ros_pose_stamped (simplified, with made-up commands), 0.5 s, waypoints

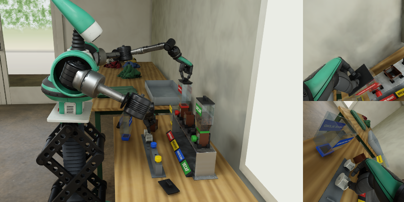R 389 128 823, 20 7 -98, -1 100 7, 7, tips 15 31 124, 16 63 125, 6 44 74, -10 40 66, -22 39 60. L 613 191 1124, -1 0 -100, -100 -1 1, 3, tips 17 -34 124, 16 -57 125, 7 -45 63, -10 -43 56, -22 -42 51. Base. Camera 196 -1385 1484, 13 95 -30, 99 -13 2
right_pose: {position: {x: 0.3894, y: 0.1281, z: 0.8235}, orientation: {x: -0.001, y: 0.994, z: 0.035, w: 0.100}}
right_gripper: {position: 0.0071}
right_thumb: {thumb_x: 0.0150, thumb_y: 0.0310, thumb_z: 0.1245}
right_index: {index_x: 0.0155, index_y: 0.0625, index_z: 0.1252}
right_middle: {middle_x: 0.0059, middle_y: 0.0437, middle_z: 0.0744}
right_ring: {ring_x: -0.0098, ring_y: 0.0403, ring_z: 0.0662}
right_little: {little_x: -0.0215, little_y: 0.0391, little_z: 0.0598}
left_pose: {position: {x: 0.6134, y: 0.1906, z: 1.1240}, orientation: {x: 0.711, y: -0.703, z: -0.003, w: 0.002}}
left_gripper: {position: 0.0025}
left_thumb: {thumb_x: 0.0167, thumb_y: -0.0336, thumb_z: 0.1238}
left_index: {index_x: 0.0161, index_y: -0.0570, index_z: 0.1254}
left_middle: {middle_x: 0.0067, middle_y: -0.0453, middle_z: 0.0626}
left_ring: {ring_x: -0.0104, ring_y: -0.0432, ring_z: 0.0561}
left_little: {little_x: -0.0220, little_y: -0.0417, little_z: 0.0509}
base: {forward: 0.0000, left: 0.0000, turn_left: 0.000}

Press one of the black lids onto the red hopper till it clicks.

right_pose: {position: {x: 0.3892, y: 0.1282, z: 0.8237}, orientation: {x: 0.000, y: 0.994, z: 0.035, w: 0.100}}
right_gripper: {position: 0.0067}
right_thumb: {thumb_x: 0.0148, thumb_y: 0.0311, thumb_z: 0.1245}
right_index: {index_x: 0.0153, index_y: 0.0637, index_z: 0.1255}
right_middle: {middle_x: 0.0058, middle_y: 0.0436, middle_z: 0.0743}
right_ring: {ring_x: -0.0099, ring_y: 0.0396, ring_z: 0.0658}
right_little: {little_x: -0.0211, little_y: 0.0385, little_z: 0.0593}
left_pose: {position: {x: 0.6124, y: 0.1910, z: 1.1008}, orientation: {x: 0.711, y: -0.703, z: -0.002, w: 0.002}}
left_gripper: {position: 0.0000}
left_thumb: {thumb_x: 0.0189, thumb_y: -0.0498, thumb_z: 0.1181}
left_index: {index_x: 0.0189, index_y: -0.0409, index_z: 0.1194}
left_middle: {middle_x: 0.0067, middle_y: -0.0444, middle_z: 0.0629}
left_ring: {ring_x: -0.0107, ring_y: -0.0427, ring_z: 0.0558}
left_little: {little_x: -0.0215, little_y: -0.0417, little_z: 0.0509}
